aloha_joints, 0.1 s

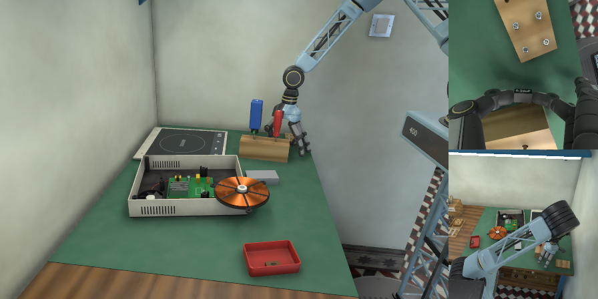R joints 79 53 36 113 -50 31 -157, 451 -448 29, 5 6 -100, -83 55 -1, 29, tips 0 -28 158, 30 106 171, 0 24 160, -30 101 173. Torso joints 562. Base. Camera 685 741 557, 0 -90 -43, -100 -2 4
[1.381, 0.924, 0.620, 1.965, -0.864, 0.543, -2.739, 0.19, 0.000, -0.028, 0.158, 0.030, 0.106, 0.171, 0.000, 0.024, 0.160, -0.030, 0.101, 0.173, 0.562, 0.000, 0.000, 0.000]

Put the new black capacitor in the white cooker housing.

[1.402, 0.906, 0.624, 1.989, -0.863, 0.537, -2.747, 0.09, 0.000, -0.025, 0.156, 0.030, 0.106, 0.171, 0.000, 0.020, 0.158, -0.030, 0.101, 0.174, 0.562, 0.000, 0.000, 0.000]
